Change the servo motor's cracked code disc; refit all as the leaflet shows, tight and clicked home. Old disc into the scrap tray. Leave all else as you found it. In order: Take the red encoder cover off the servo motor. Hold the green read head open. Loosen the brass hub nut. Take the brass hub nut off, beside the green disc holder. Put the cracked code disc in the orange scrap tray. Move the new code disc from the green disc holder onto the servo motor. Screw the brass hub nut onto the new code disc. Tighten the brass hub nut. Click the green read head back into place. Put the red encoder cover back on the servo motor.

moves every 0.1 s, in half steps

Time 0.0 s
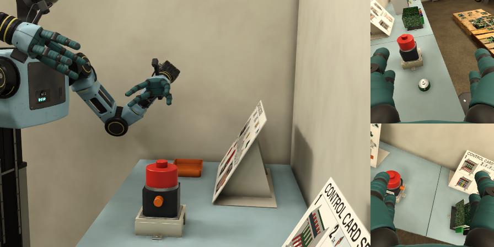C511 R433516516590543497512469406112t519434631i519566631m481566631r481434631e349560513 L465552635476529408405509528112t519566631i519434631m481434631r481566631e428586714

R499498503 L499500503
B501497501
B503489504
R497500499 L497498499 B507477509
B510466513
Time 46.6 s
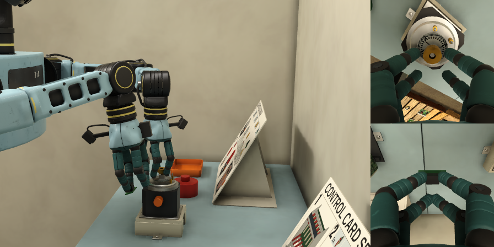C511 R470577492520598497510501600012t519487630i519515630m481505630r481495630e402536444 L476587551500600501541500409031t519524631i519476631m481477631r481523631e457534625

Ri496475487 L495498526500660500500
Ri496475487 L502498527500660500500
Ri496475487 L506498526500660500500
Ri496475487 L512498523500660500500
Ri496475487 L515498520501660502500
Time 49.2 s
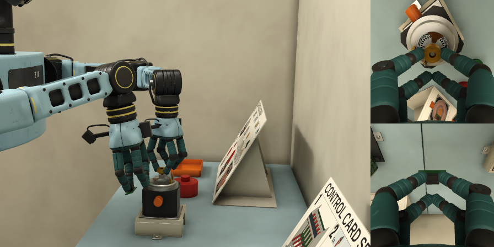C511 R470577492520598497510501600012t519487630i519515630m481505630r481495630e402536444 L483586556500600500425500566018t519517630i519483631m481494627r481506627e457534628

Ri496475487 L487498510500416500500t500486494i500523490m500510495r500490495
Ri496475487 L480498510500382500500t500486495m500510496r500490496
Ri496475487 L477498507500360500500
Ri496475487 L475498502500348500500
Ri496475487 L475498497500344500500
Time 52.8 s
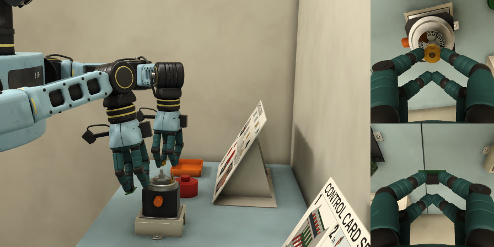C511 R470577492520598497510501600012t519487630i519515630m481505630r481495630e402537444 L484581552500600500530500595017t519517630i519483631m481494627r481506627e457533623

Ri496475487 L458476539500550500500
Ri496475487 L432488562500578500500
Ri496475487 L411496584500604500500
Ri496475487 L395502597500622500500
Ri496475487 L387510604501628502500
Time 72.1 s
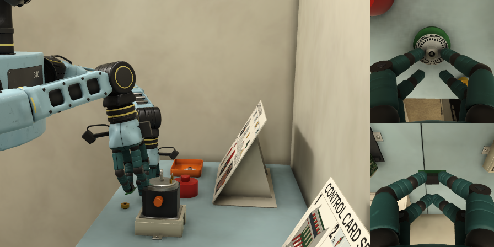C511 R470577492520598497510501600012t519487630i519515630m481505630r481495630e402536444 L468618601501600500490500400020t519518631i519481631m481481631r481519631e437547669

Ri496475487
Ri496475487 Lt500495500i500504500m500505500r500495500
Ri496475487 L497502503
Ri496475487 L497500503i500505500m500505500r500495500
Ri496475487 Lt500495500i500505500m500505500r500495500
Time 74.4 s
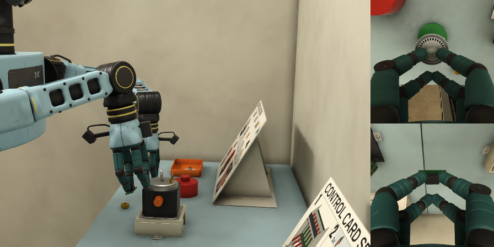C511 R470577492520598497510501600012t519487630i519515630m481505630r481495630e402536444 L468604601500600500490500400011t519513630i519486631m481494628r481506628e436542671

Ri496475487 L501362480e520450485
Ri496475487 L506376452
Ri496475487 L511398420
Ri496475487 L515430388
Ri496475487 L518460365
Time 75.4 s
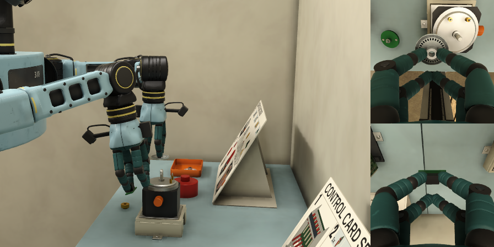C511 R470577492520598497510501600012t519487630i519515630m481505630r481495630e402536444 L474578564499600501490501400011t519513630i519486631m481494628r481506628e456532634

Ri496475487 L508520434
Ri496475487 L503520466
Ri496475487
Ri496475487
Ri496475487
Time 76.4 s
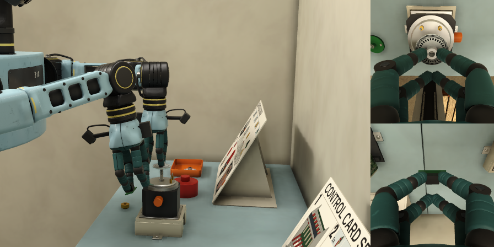C511 R470577492520598497510501600012t519487630i519515630m481505630r481495630e402536444 L475581552500600500490500400011t519513630i519486631m481494628r481506628e457533626

Ri496475487 L497498503
Ri496475487 L498498505
Ri496475487
Ri496475487
Ri496475487
Ri496475487 L497500503
Ri496475487
Ri496475487
Ri496475487
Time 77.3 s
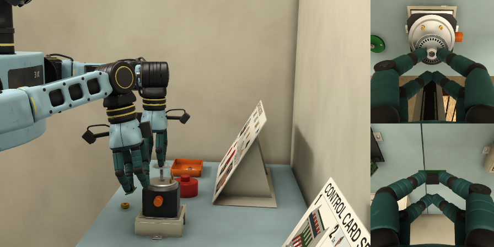C511 R470577492520598497510501600012t519487630i519515630m481505630r481495630e402536444 L475581553500600500490500400011t519513631i519486631m481494628r481506628e457533627

Ri496475487 L497504503
Ri496475487 L497508503
Ri496475487 L499512503
Ri496475487 L499514503
Ri496475487 L499514503
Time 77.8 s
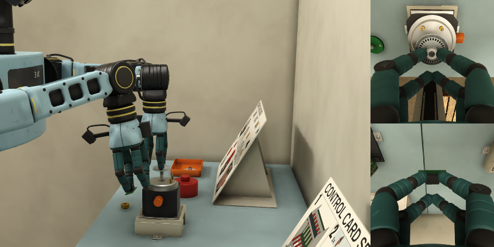C511 R470577492520598497510501600012t519487630i519515630m481505630r481495630e402536444 L475583553500600500490500400011t519513631i519486631m481494628r481506628e457534627

Ri496475487 L497514503
Ri496475487 L497512503
Ri496475487 L497512503
Ri496475487 L499512503
Ri496475487 L499512503
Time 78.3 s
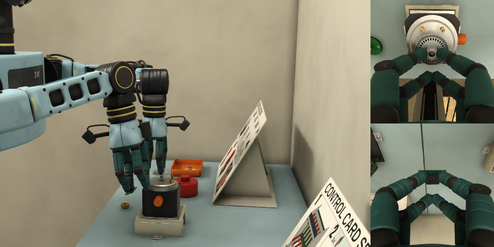C511 R470577492520598497510501600012t519487630i519515630m481505630r481495630e402536444 L475586553500600500490500400011t519513631i519486631m481494628r481506628e457536627

Ri496475487 L501508502
Ri496475487
Ri496475487 L499502503
Ri496475487 L495502504
Ri496475487
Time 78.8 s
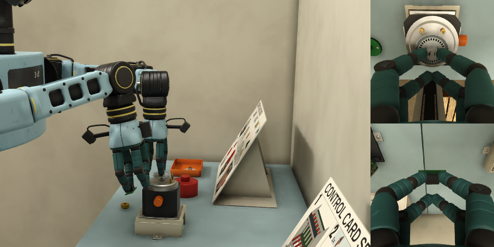C511 R470577492520598497510501600012t519487630i519515630m481505630r481495630e402536444 L475587553500600500490500400010t519513631i519486631m481494628r481506628e457536627

Ri496475487 L494500502
Ri496475487 L496500502
Ri496475487 L498502501
Ri496475487
Ri496475487 L499506503
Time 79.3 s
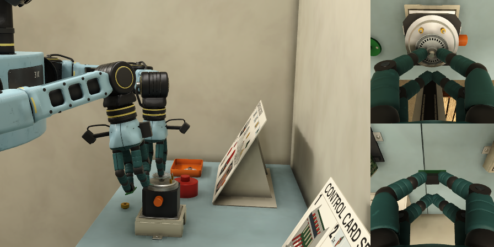C511 R470577492520598497510501600012t519487630i519515630m481505630r481495630e402536444 L475588553500600500490500400010t519513631i519486631m481494628r481506628e457536627

Ri496475487 L499510503
Ri496475487 L499512503
Ri496475487 L499514503
Ri496475487 L499512503
Ri496475487
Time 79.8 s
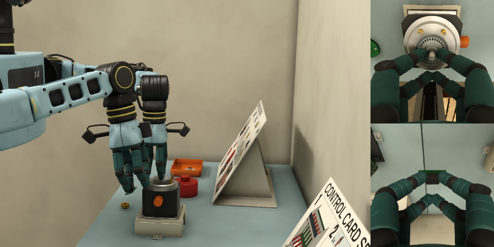C511 R470577492520598497510501600012t519487630i519515630m481505630r481495630e402536444 L475590553500600500490500400010t519513631i519486631m481494628r481506628e457537627

Ri496475487
Ri496475487
Ri496475487
Ri496475487
Ri496475487 Lt500493498i500511496m500506498r500494498
Ri496475487 Lt500497499i500504498m500502499r500498499
Ri496475487 L497504503t500501500i500499500m500499500r500501500
Ri496475487 L497502503t500503500i500497500m500497500r500503500
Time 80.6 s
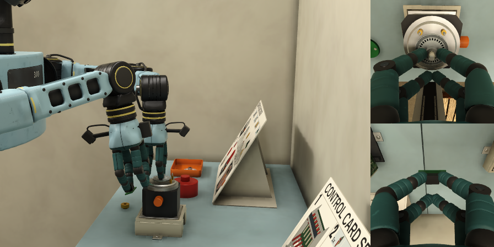C511 R470577492520598497510501600012t519487630i519515630m481505630r481495630e402536444 L475590553501600499490499400011t519513631i519485630m481493629r481507629e457537627

Ri496475487 L499500503t500505500i500495500m500495500r500505500
Ri496475487 L499482503t500512500i500489500m500487501r500513501
Ri496475487 L497460503t500513501i500487501m500487502r500513502
Ri496475487 L493438505500496500500t500508501i500492501m500488502r500512502
Ri496475487 L489432511500486500500t500502500i500498500
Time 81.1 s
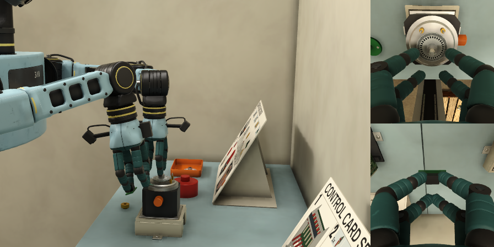C511 R470577492520598497510501600012t519487630i519515630m481505630r481495630e402536444 L475587553500600500490500400033t519525631i519475631m481482630r481518630e457535627

Ri496475487 L476446525500462500500t500498500i500502500m500496501r500504501
Ri496475487 L460468540501436502500
Ri496475487 L444488558501406502500
Ri496475487 L434496572501384502500m500499500
Ri496475487 L427500581501368502500r500501500e483500580
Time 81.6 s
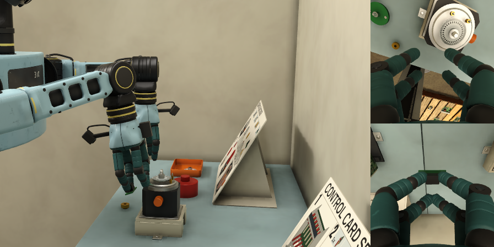C511 R470577492520598497510501600012t519487630i519515630m481505630r481495630e402536444 L468578560500600499535499406032t519524631i519476631m481477631r481523631e456533636

Ri496475487 L428502588501362502500e475496588
Ri496475487 L430520589501362502500
Ri496475487 L435542589501366502500
Ri496475487 L445582577502386504500
Ri496475487 L456618561502412504500
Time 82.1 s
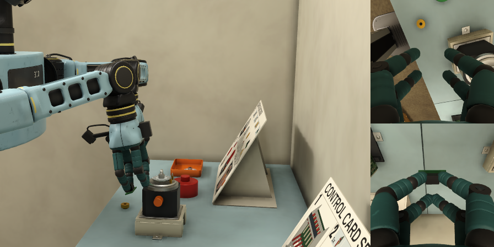C511 R470577492520598497510501600012t519487630i519515630m481505630r481495630e402536444 L455584577501600499596499472032t519524631i519476631m481476631r481524631e450535654

Ri496475487 L471646540501444502500
Ri496475487 L483654522
Ri496475487 L491636510
Ri496475487 L495608504
Ri496475487 L496568502500500500500
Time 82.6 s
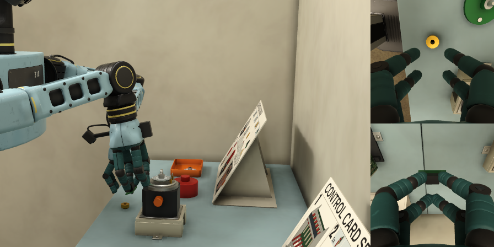C511 R470577492520598497510501600012t519487630i519515630m481505630r481495630e402536444 L451611582500600500600500496032t519524631i519476631m481476631r481524631e446547658

Ri496475487
Ri496475487
Ri496475487
Ri496475487
Ri496475487
Ri496475487
Ri496475487
Ri496475487 L500498500
Ri496475487
Ri496475487
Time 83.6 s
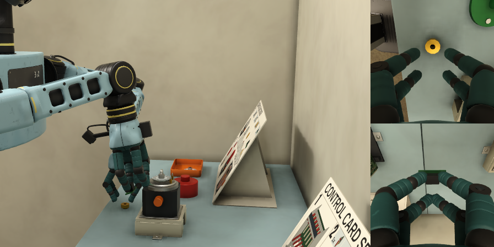C511 R470577492520598497510501600012t519487630i519515630m481505630r481495630e402536444 L451616582500600500600500496032t519524631i519476631m481476631r481524631e445549657

Ri496475487
Ri496475487
Ri496475487
Ri496475487
Ri496475487 L497508499
Ri496475487 L497528499
Ri496475487 L497542499
Ri496475487 L498544501
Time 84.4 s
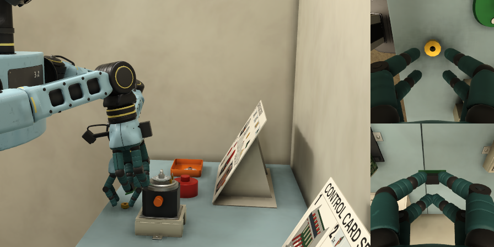C511 R470577492520598497510501600012t519487630i519515630m481505630r481495630e402536444 L451619582500600500600500496032t519524631i519476631m481476631r481524631e445550657

Ri496475487 L498534501e500508496
Ri496475487
Ri496475487
Ri496475487
Ri496475487
Ri496475487
Ri496475487 Lt500495500i500504500m500504500r500496500
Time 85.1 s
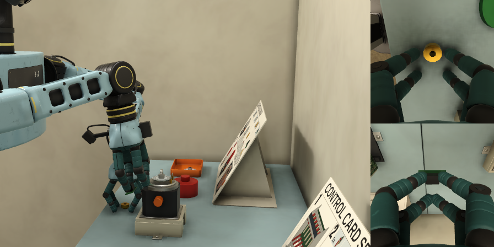C511 R470577492520598497510501600012t519487630i519515630m481505630r481495630e402536444 L451623582500600500600500496032t519524631i519476631m481476631r481524631e445551656

Ri496475487 L497500503i500510500m500510500r500490500
Ri496475487 Lt500495500m500505500
Ri496475487 Lt500495500i500505500m500505500r500495500
Ri496475487 L499500503t500498499
Ri496475487 Lt500493498i500509497m500509497r500493497
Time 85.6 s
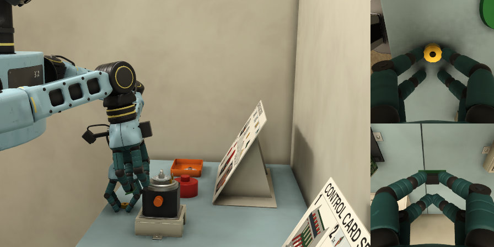C511 R470577492520598497510501600012t519487630i519515630m481505630r481495630e402536444 L451623582500600500600500496020t519519631i519482631m481483631r481516631e445551656

Ri496475487 Lt500489496i500517493m500515494r500486494
Ri496475487 Lt500488495i500520491m500517492r500483492
Ri496475487 Lt500487495i500521491m500514494r500486494
Ri496475487 L498498501t500487495m500509496r500491496
Ri496475487
Ri496475487
Ri496475487
Ri496475487
Ri496475487
Ri496475487
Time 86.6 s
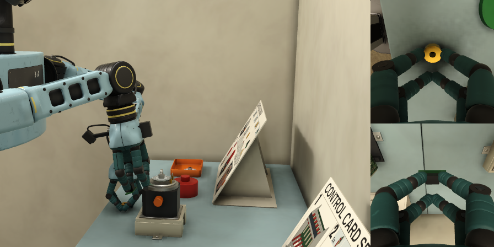C511 R470577492520598497510501600012t519487630i519515630m481505630r481495630e402536444 L451623582500600500600500496017t519517630i519484631m481494627r481506627e445551656

Ri496475487
Ri496475487
Ri496475487
Ri496475487 L498496501
Ri496475487 L498488501
Ri496475487 L498472501
Ri496475487 L498452501
Ri496475487 L498424501
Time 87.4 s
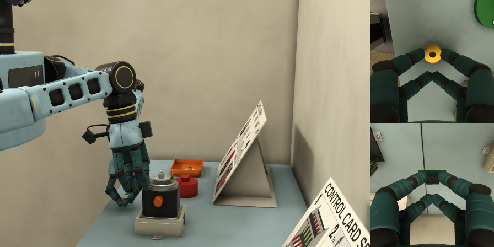C511 R470577492520598497510501600012t519487630i519515630m481505630r481495630e402536444 L451619582500600500600500496017t519517630i519483631m481494627r481506627e445550657

Ri496475487 L498388501
Ri496475487 L500362500500498500500
Ri496475487 L503348497500494500500
Ri496475487 L515350485500480500500e518432482
Ri496475487 L537362463503458501500e530436457
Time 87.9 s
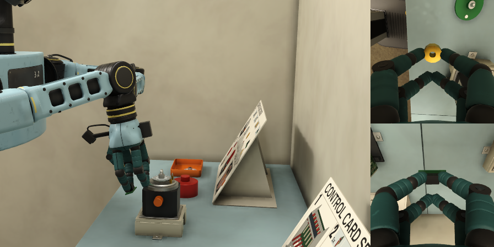C511 R470577492520598497510501600012t519487630i519515630m481505630r481495630e402536444 L452594581500600499600500499017t519517630i519483631m481494627r481506627e447540658

Ri496475487 L559386439501430502500
Ri496475487 L583420417501406502500
Ri496475487 L597452404500388500500
Ri496475487 L606478399500376500500
Ri496475487 L604492401499374498500
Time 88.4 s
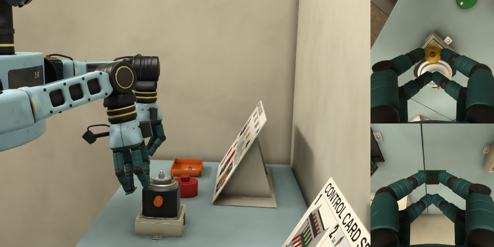C511 R470577492520598497510501600012t519487630i519515630m481505630r481495630e402536444 L470578564499600501576501565017t519517630i519484631m481494627r481506627e455532640

Ri496475487 L595498409499382498500
Ri496475487 L577504425498400496500
Ri496475487 L554514448498428496500
Ri496475487 L533520469498456496500
Ri496475487 L514518488498478496500
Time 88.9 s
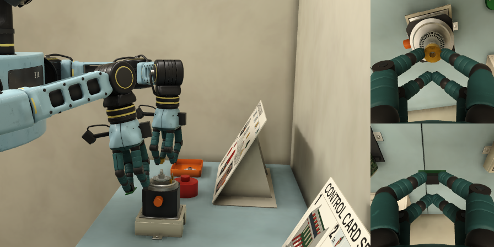C511 R470577492520598497510501600012t519487630i519515630m481505630r481495630e402536444 L483580551499600500530500595017t519517630i519484631m481494627r481506627e457531623

Ri496475487 L506510498
Ri496475487
Ri496475487
Ri496475487
Ri496475487
Ri496475487 L499502503
Ri496475487 L501506502
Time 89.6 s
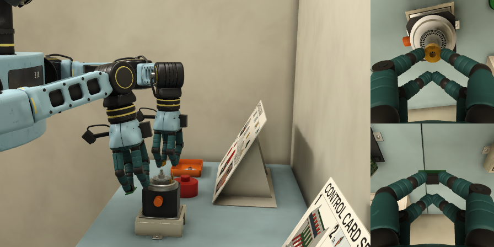C511 R470577492520598497510501600012t519487630i519515630m481505630r481495630e402536444 L484581551500600500528500596017t519517630i519484631m481494627r481506627e457532622

Ri496475487 L501510502
Ri496475487 L499512503
Ri496475487 L499514503
Ri496475487 L497514503
Ri496475487 L497514503
